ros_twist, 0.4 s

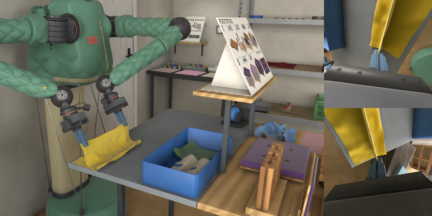R 509 -549 889, 50 0 -87, 87 -1 50, 2. L 512 -277 889, 50 0 -87, -87 0 -50, 2. Base. Camera 1310 -1424 1385, -44 85 -28, 88 47 2

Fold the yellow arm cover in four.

right_twist: {linear: {x: -0.051, y: 0.002, z: -0.100}, angular: {x: -0.02, y: -0.47, z: -0.01}}
right_gripper: {position: 0.001}
left_twist: {linear: {x: -0.051, y: 0.000, z: -0.100}, angular: {x: 0.00, y: -0.48, z: 0.01}}
left_gripper: {position: 0.000}
cmd_vel: {linear: {x: 0.000, y: 0.000}, angular: {z: 0.000}}
